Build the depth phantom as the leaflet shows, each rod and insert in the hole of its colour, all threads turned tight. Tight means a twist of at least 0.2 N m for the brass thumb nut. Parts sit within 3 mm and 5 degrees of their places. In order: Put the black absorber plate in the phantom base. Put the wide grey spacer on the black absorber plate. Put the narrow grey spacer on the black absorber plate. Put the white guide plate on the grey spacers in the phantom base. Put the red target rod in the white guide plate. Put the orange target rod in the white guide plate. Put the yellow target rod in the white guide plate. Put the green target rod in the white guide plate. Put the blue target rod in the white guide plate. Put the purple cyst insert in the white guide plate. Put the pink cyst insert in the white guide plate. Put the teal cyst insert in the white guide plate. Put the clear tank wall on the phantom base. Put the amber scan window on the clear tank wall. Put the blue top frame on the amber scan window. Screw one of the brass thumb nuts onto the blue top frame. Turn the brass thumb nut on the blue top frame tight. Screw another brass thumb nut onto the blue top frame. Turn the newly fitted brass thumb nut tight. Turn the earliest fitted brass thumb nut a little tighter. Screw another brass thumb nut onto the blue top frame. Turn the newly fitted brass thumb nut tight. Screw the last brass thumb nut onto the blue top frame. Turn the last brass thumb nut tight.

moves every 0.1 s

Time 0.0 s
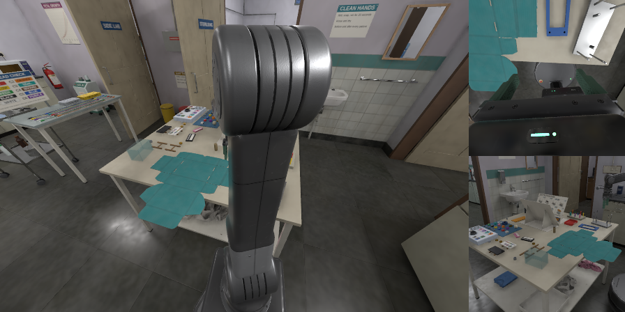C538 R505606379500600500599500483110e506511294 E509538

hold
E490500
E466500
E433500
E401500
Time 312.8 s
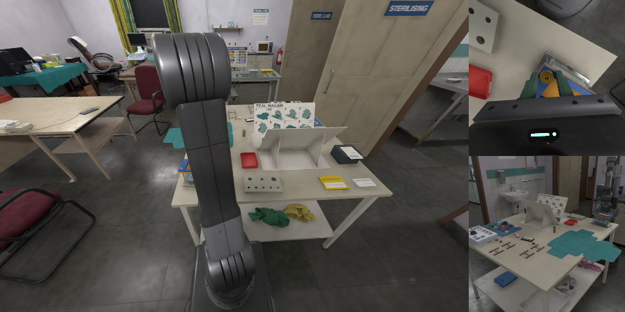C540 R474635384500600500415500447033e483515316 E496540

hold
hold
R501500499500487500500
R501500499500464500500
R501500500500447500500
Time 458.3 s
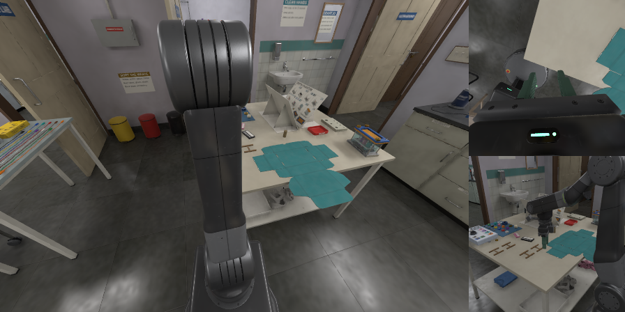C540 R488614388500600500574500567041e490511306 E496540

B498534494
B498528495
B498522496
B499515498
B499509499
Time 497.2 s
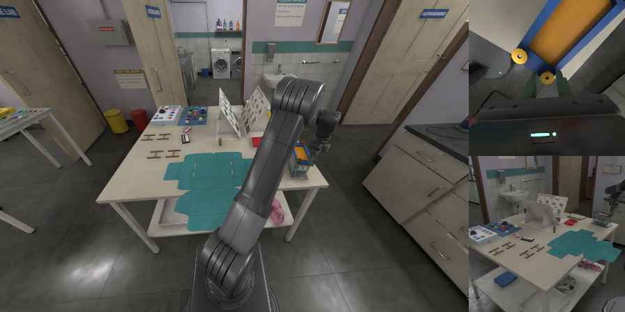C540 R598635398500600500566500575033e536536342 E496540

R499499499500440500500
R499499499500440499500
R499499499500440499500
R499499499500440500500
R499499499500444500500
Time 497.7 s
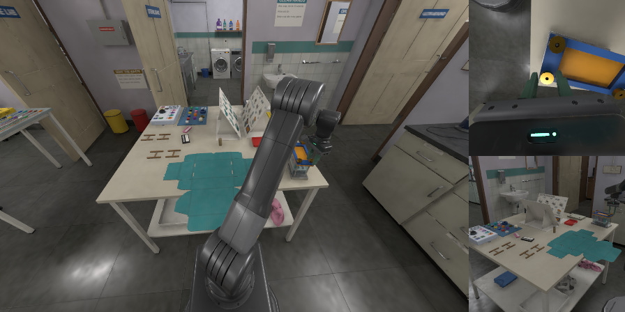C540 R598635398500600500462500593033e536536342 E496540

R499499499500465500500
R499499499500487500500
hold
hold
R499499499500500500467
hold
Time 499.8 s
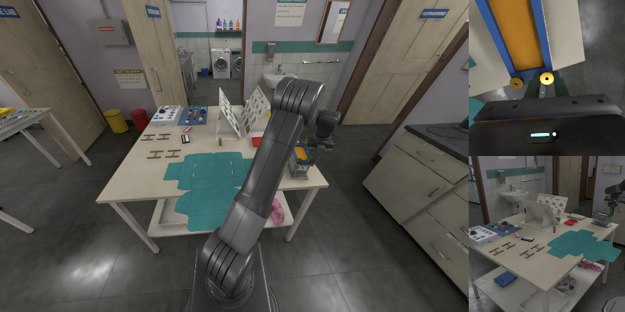C540 R598636398500600500596500472025e536536342 E496540

R499499498501560500500
R499499498500560501500
R499499498500560501500
R499499498500560501500
R499499499501560500500
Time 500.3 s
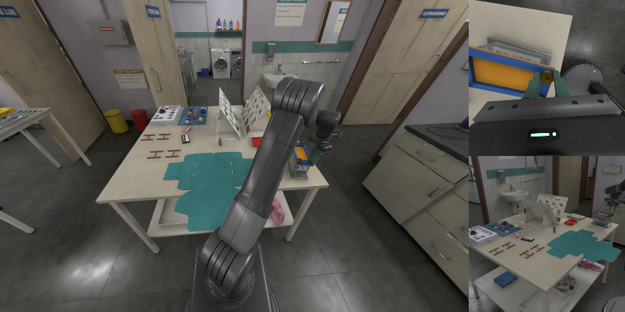C540 R598636398500600500518500402025e536536342 E496540

R499499499501560500500
R499499499501560500500
R499499499501560500500
R499499499501560500500
R499499499501560500500
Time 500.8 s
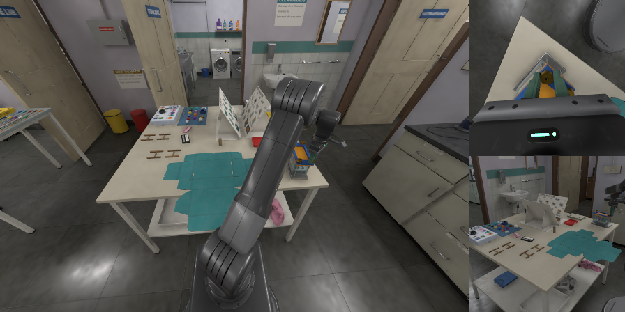C540 R598636398500600500420500440025e536536342 E496540

R499499499501560500500
R499499499501560500500
R499499499500560500500
R499499499500556500500
R499499499500535500500
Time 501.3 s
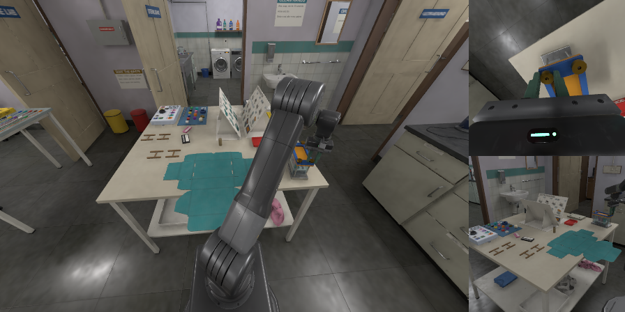C540 R598636398500600500408500539025e536536342 E496540

R499499499500513500500
hold
hold
R500498499500500500510
R500498499500500500508
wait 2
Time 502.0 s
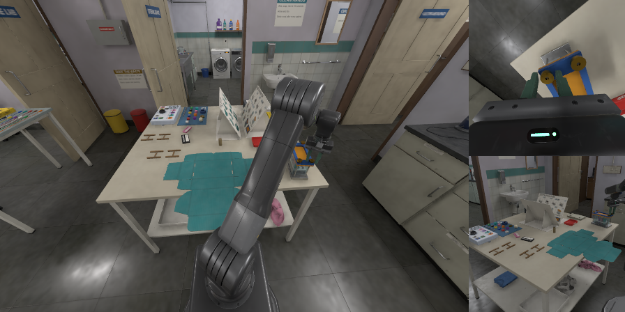C540 R599636398500600500410500544033e536536342 E496540

R499499499500496500500
R498500499500475500500
R498500499500453500500
R499499499500442500500
R499498499500440500500
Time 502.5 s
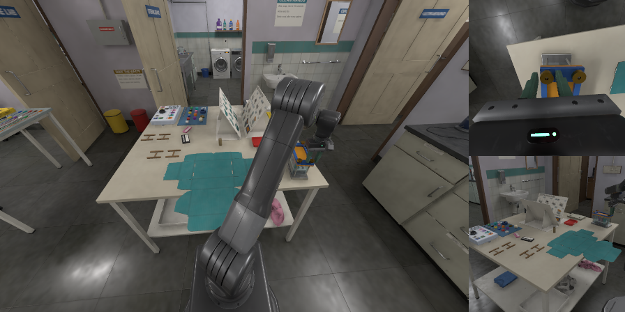C540 R598636398500600500401500488033e536536342 E496540

R499499499500440500500
R499499499500440500500
R499499499500440500500
R499499499500441500500
R499499499500441500500
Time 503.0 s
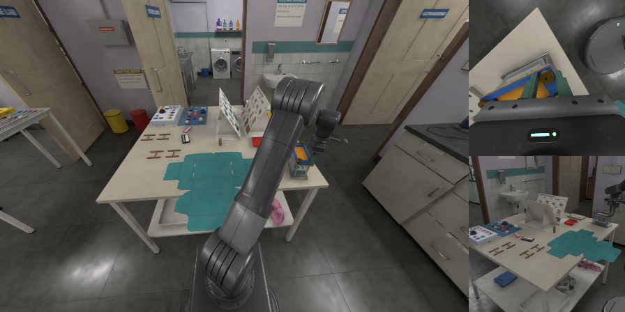C540 R598636398500600500466500406033e536536342 E496540

R499499499500440500500
R500499499500440500500
R500499499500440500500
R499499499500440500500
R499499499500440500500
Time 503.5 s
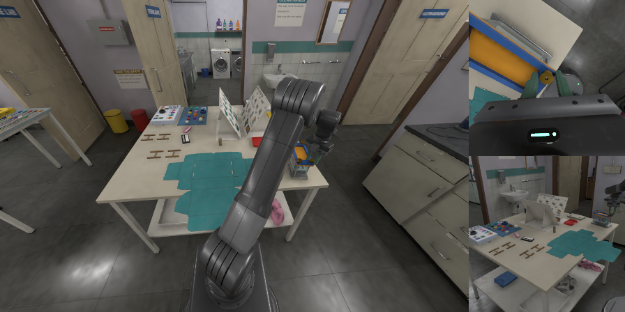C540 R598636398500600500569500428033e536536342 E496540

R499499499500440500500
R499499499500440499500
R499499499500440499500
R499499499500440500500
R499499499500440500500
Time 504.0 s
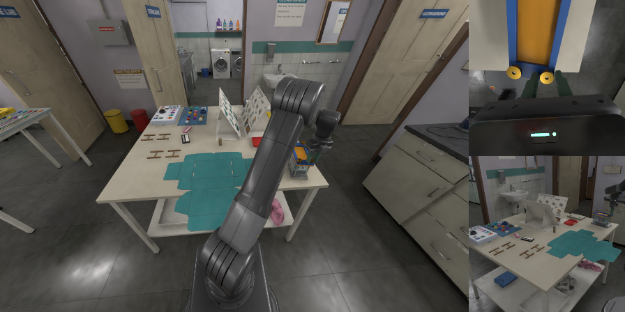C540 R598636398500600500595500530033e536536342 E496540

R499499499500440500500
R499499499500440500500
R499499499500441500500
R499499499500441499500
R499499499500440499500
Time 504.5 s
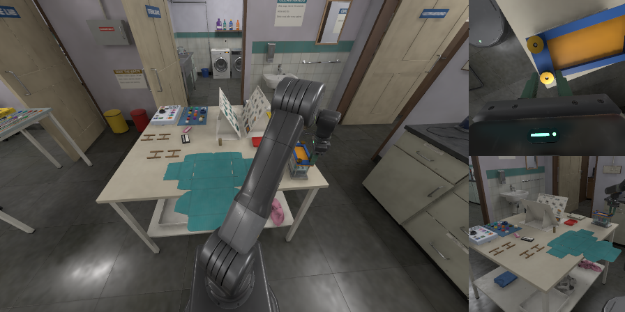C540 R598636398500600500517500599033e536536342 E496540

R499499499500440500500
R499499499500444500500
R499499499501465500500
R499499499501487500500
R500499499500498500500
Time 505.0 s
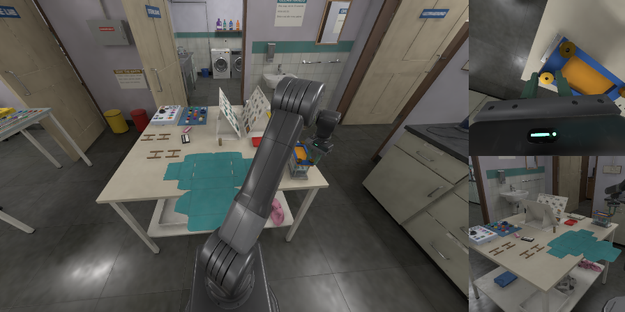C540 R598636398500600501444500583033e536536342 E496540

hold
R499499499
R499499499500500500467
hold
R499499499
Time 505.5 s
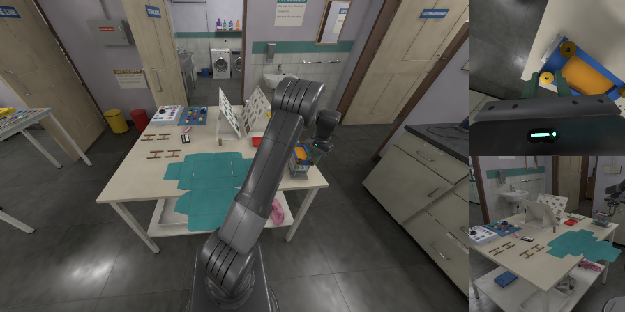C540 R598636398500600500444500583024e536536342 E496540

hold
hold
hold
R499499499500504500500
R499499499500525500500
R498499499500547500500
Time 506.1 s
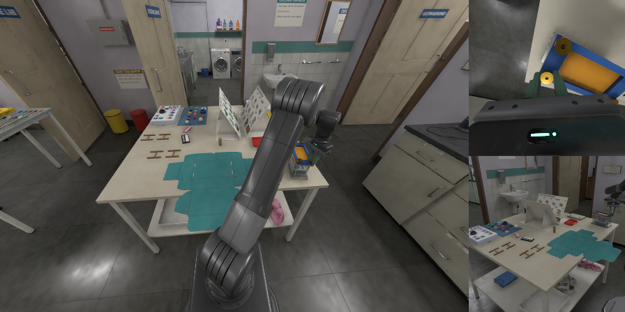C540 R598636398500600500466500594023e536536342 E496540

R498499499500557500500
R498499499500559500500
R498499499500560500500
R498499499500560500500
R498499499500560500500
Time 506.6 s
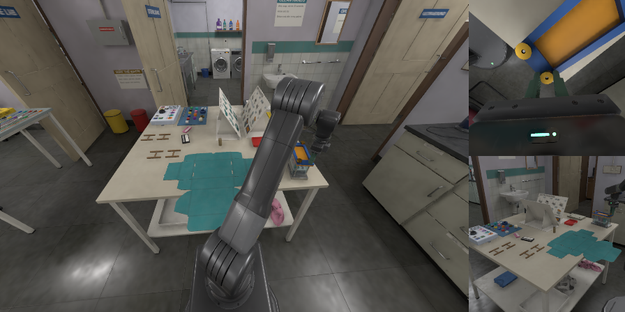C540 R598636398500600500568500573023e536536342 E496540

R498499499501560500500
R499499499501560500500
R499499499500560500500
R499499499500560500500
R499499499500560500500
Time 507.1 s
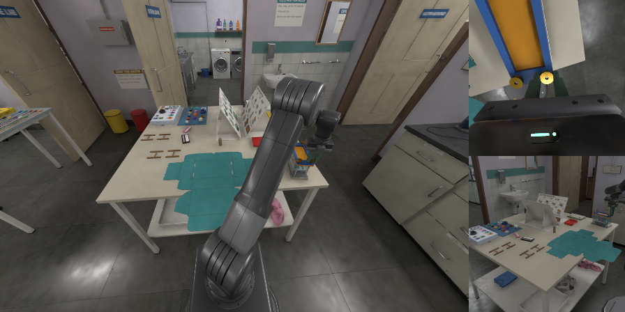C540 R598636398500600500596500472023e536536342 E496540

R499499499501560500500
R499499499501560500500
R499499499500560500500
R499499499500560500500
R499499499501560500500
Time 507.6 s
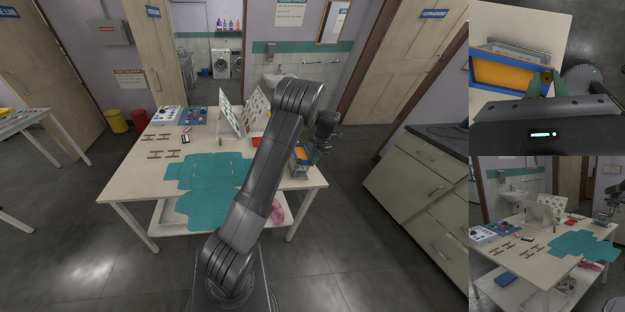C540 R598636398500600500518500402023e536536342 E496540

R499499499501560500500
R499499499501560500500
R499499499501560500500
R499499499501560500500
R499499499501560500500
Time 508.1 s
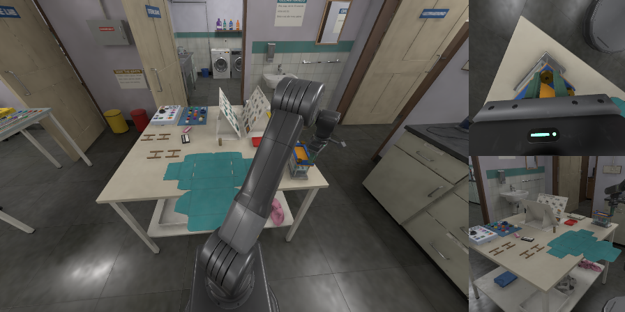C540 R598636398500600500420500440023e536536342 E496540

R499499498501560500500
R499499498501560500500
R499499498501560500500
R499499498500556500500
R499499498500535500500
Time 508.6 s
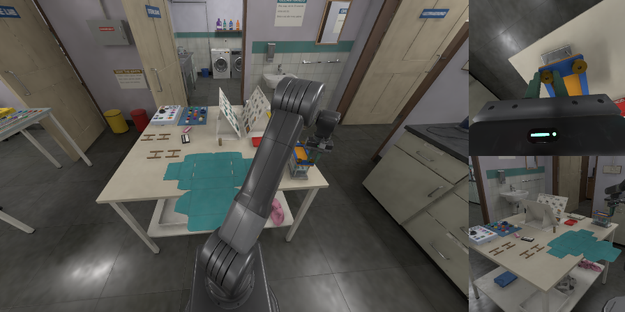C540 R598636398500600500408500539023e536536342 E496540

R499499498500513500500
hold
hold
R498499498500499500510
hold
hold
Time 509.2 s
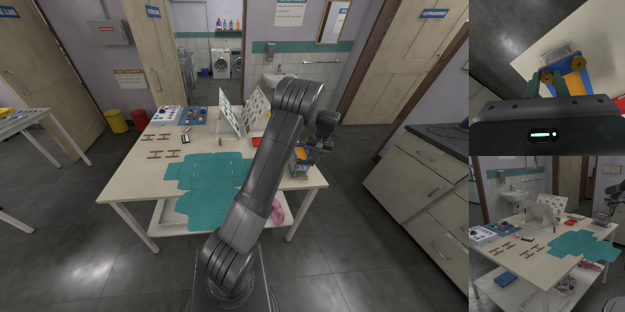C540 R598636398500600500410500544033e536536342 E496540

R499498499
R500499500500496500500
R500499500500476500500
R499499499500454500500
R499499499500443500500
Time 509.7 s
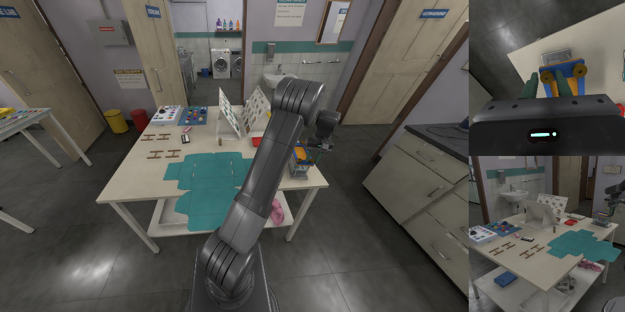C540 R598636398500600500401500510033e536536342 E496540

R499499499500441500500
R499499499500441500500
R499499499500441500500
R499499499500441500500
R499499499500441500500
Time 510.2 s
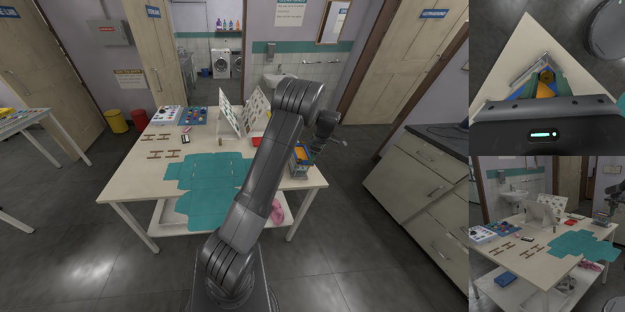C540 R598636398500600500445500417033e536536342 E496540

R499499499500441500500
R499499499500441499500
R499499499500441499500
R499499499500441500500
R499499499500442500500
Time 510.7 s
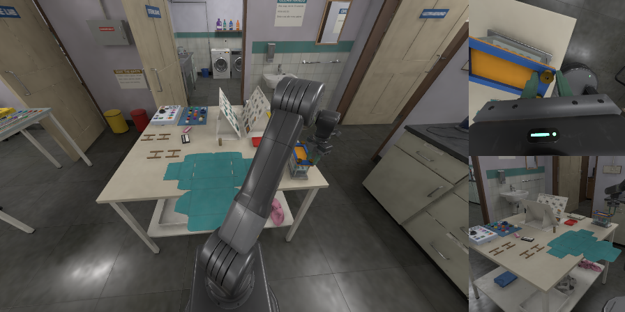C540 R598636398500600500549500413033e536536342 E496540

R499499499500442500500
R499499499500441500500
R499499499500441500500
R500499499500441499500
R499499499500445499500
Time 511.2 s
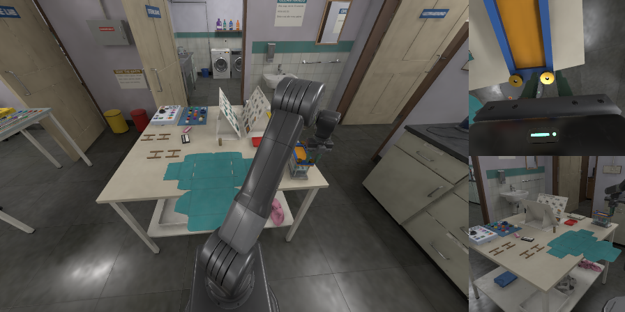C540 R598636398500600500600500502033e536536342 E496540

R499499499500465500500
R499499499500487500500
hold
hold
R499499499500500500467
hold
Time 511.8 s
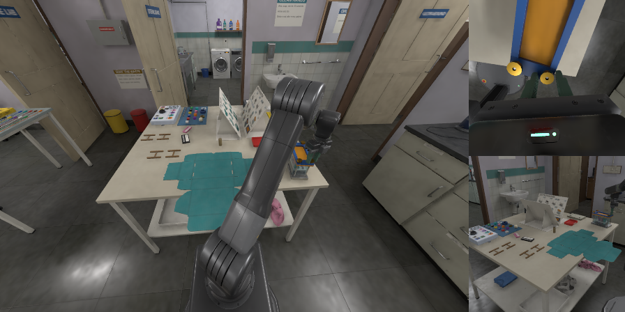C540 R598636398500600500594500533033e536536342 E496540

hold
hold
hold
hold
R499499498500504500500
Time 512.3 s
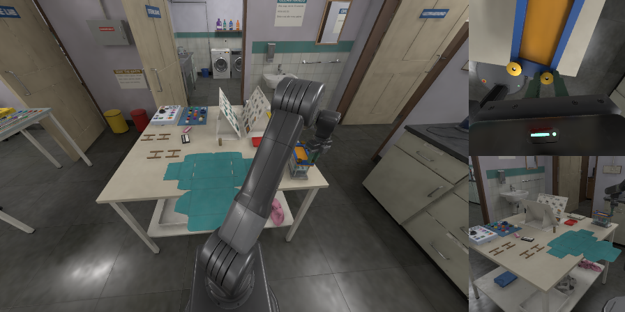C540 R598636398500600500595500532023e536536342 E496540

R499499498500525500500
R499499498500546500500
R499499498500557500500
R499499498500559500500
R499499498500560500500
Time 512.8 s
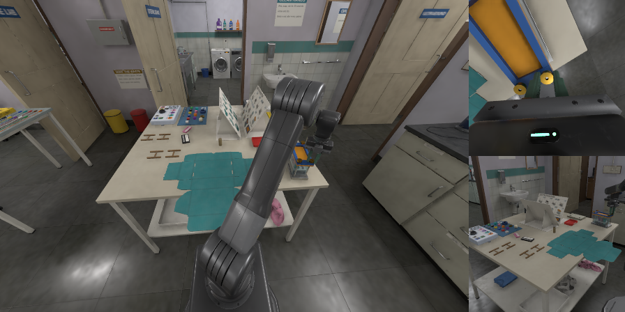C540 R598636398500600500585500448023e536536342 E496540

R499499499500560500500
R499499499500560500500
R499499499501559500500
R499499499501559500500
R499499499501557500500
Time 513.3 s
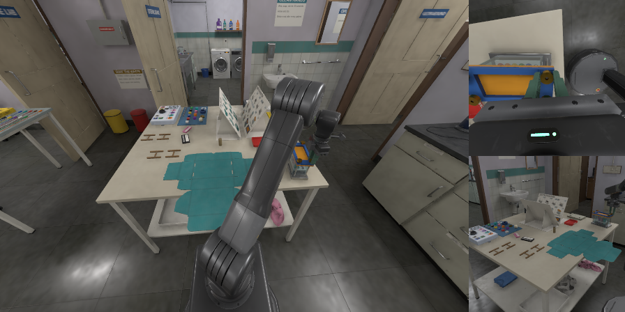C540 R598636398500600500503500400023e536536342 E496540

R499499499501547500500
R499499499501537500500
R499498499501532500500
R499498499501531500500
R499498499500531500500
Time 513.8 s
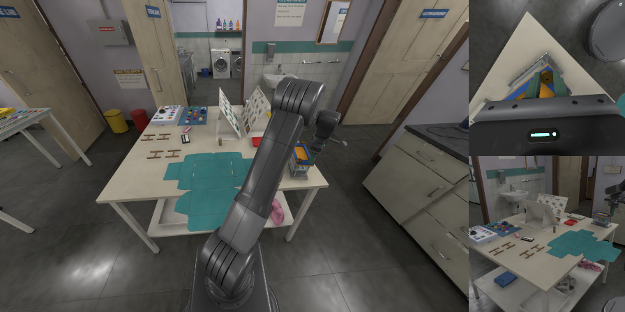C540 R598636398500600500433500425023e536536342 E496540

R499498499500530500500
R499498499500520500500
hold
hold
hold
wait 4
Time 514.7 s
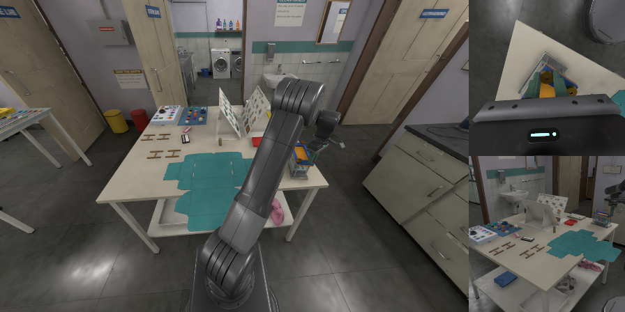C540 R598636398500600500419500442024e536536342 E496540

R499498498501511500500
R499498498501519500500
R499498499500515500500
R499498499499507500500
hold
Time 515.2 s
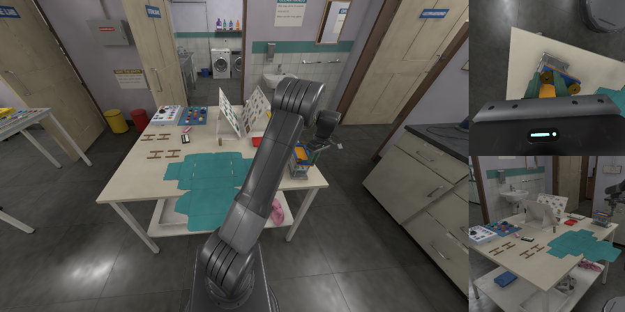C540 R598636398500600500410500457025e536536342 E496540

hold
R499498499501501500540
R499498499501501500540
R499498499500501500540
R499498499500501500540
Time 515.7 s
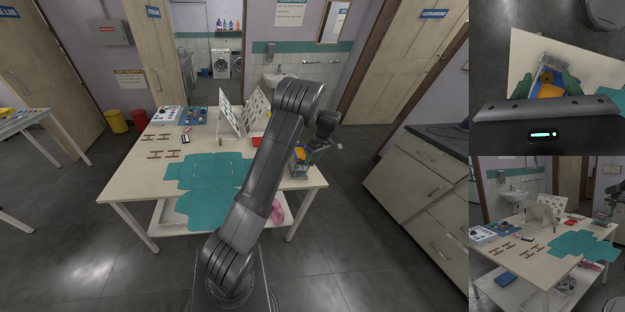C540 R598636398500600500409500457065e536536342 E496540

R499499499500500500521
hold
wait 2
R499498499
R499490499
R499479500
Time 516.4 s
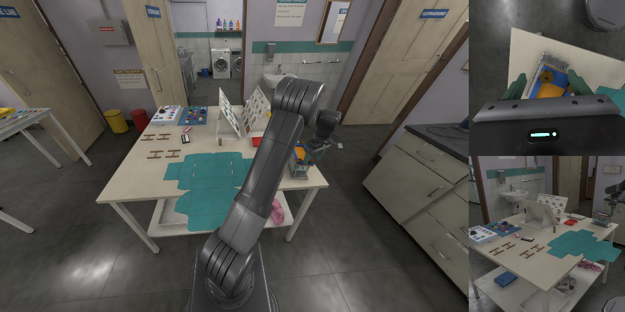C540 R598634398500600500410500457080e536535342 E496540

R496464503500496500500
R493453507500490500500
R487450515500481499500
R482454522500473499500
R480460524500470500500
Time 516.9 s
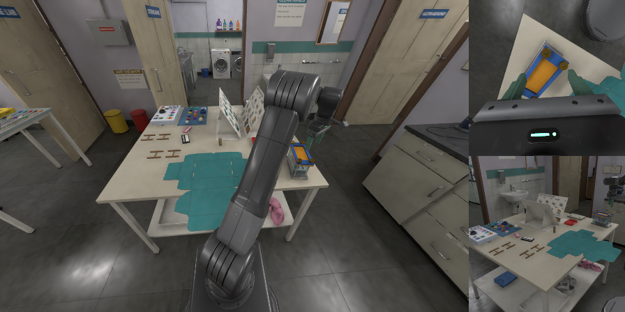C540 R594612405501600500424501435080e530531340 E496540

R482466523500472501500
R487476516500479500500
R492485510500487500500
R495492504500494500500
hold
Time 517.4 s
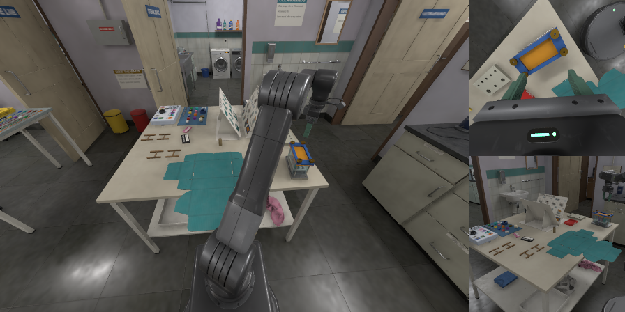C540 R588601413500600500449500414080e528532342 E496540

hold
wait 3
R499500499
hold
hold
hold
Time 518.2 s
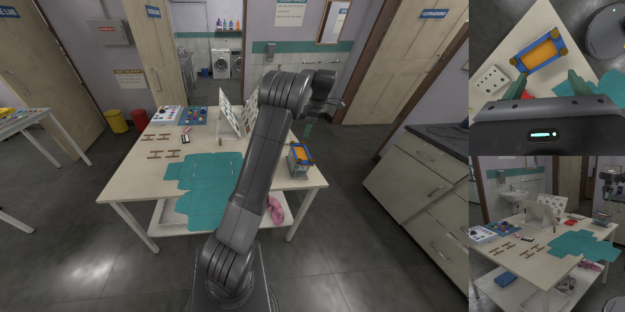C540 R588601413500600500449500414080e528532343 E496540

hold
hold
hold
hold
hold
